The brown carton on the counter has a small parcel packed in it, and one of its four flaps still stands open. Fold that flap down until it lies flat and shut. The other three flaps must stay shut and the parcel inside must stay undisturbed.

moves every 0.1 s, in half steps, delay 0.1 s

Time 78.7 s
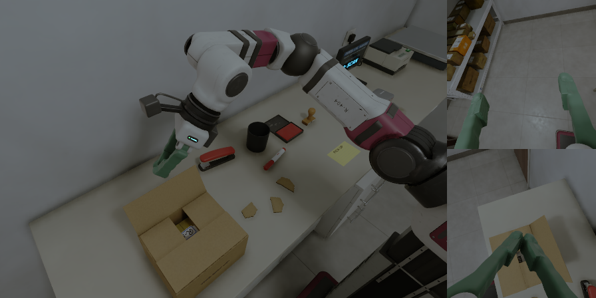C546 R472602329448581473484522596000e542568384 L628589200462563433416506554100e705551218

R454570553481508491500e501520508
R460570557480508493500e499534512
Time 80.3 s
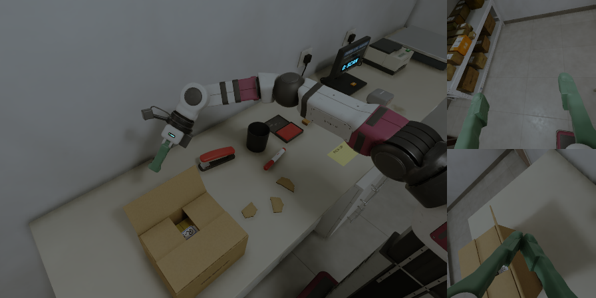C546 R458639361450573452502556583000e545596393 L628589200462563433416506554100e705551218

R477564484496494496500
R479562480496494496500
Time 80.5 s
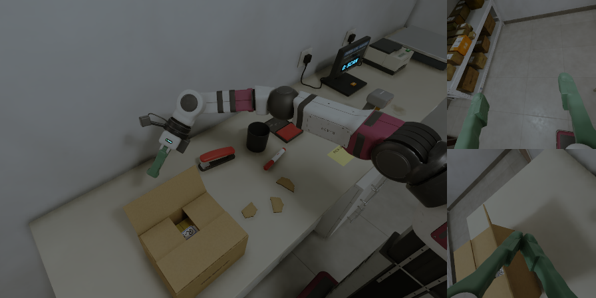C546 R456646360453572450501557582000e542604389 L628588201462563433416506554100e705551218

R490544471496494496500
R500518466496494496500
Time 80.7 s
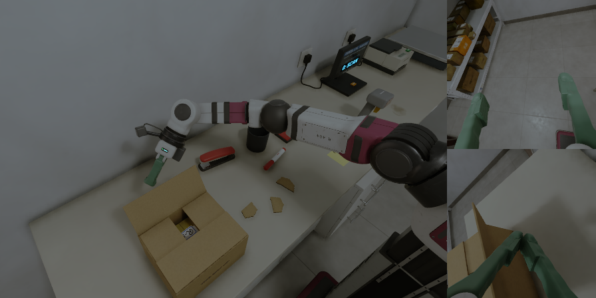C546 R454651358454572448501558581000e539610384 L628588200462563433416506554100e705551218

R512486467
R524464468502500500500
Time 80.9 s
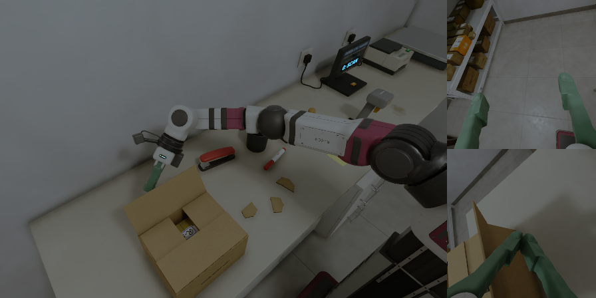C546 R454653353457572446500560580000e537612381 L628589200462563433416506554100e705551218

R535460462502502502500
R542466453502504502500
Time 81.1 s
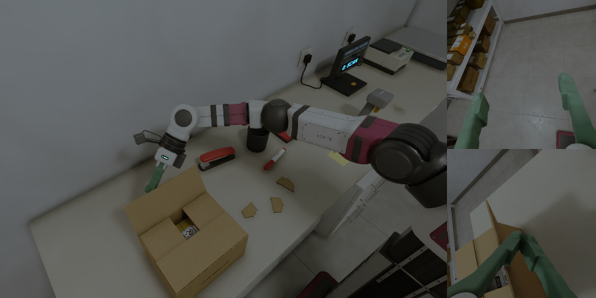C546 R457649349457573447500559581000e539610384 L628589200462563433416506554100e705551218

R546476447504506502500
R548486443506506504500
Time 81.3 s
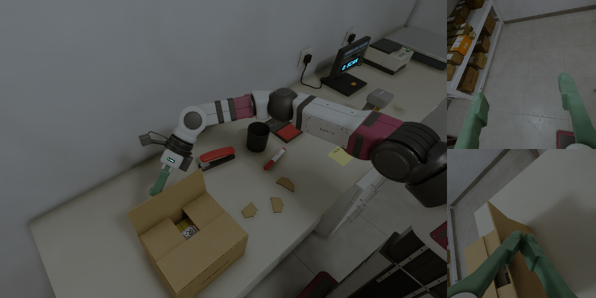C546 R462646344455573449501558582000e543605389 L628588201462563433416506554100e705551218

R548502443506506506500
R546514443504506504500
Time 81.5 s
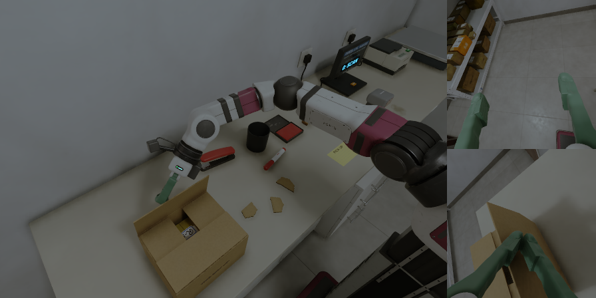C546 R467645338452573452502556583000e545598392 L628589200462563433416506554100e705551218

R542528449504508504500
R537540457506508504500
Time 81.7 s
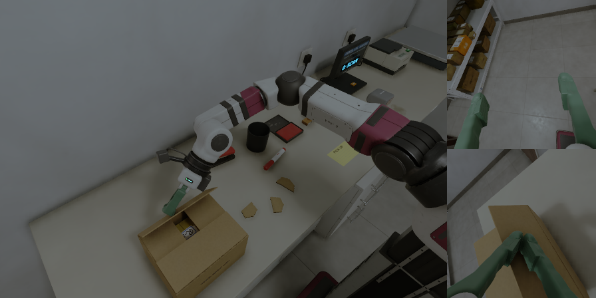C546 R472647332449573454503554584000e546595393 L628589200462563433416506554100e705551218

R526544468506506504500
R516540479504506504500
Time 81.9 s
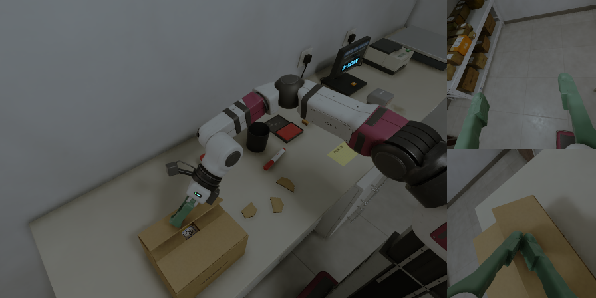C546 R476652327446573457504553585000e546597393 L628589200462563433416506554100e705551218

R509534489
R507528492
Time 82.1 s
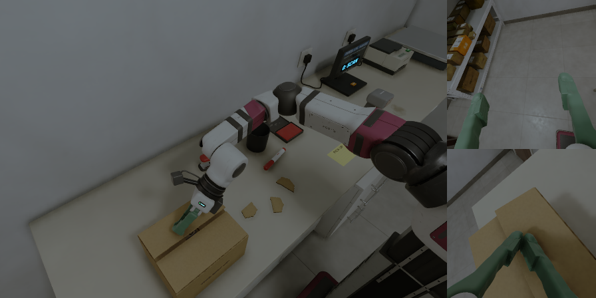C546 R478656325444572459505552585000e546602392 L628589200462563433416506554100e705551218

R504516496
hold
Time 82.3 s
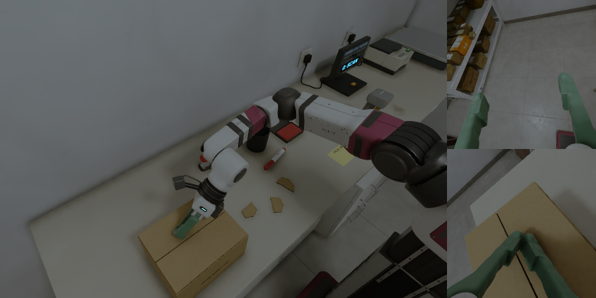C546 R478658325444572459505552585000e546606392 L628588200462563433416506554100e705551218

hold
hold
R502484500502500498540
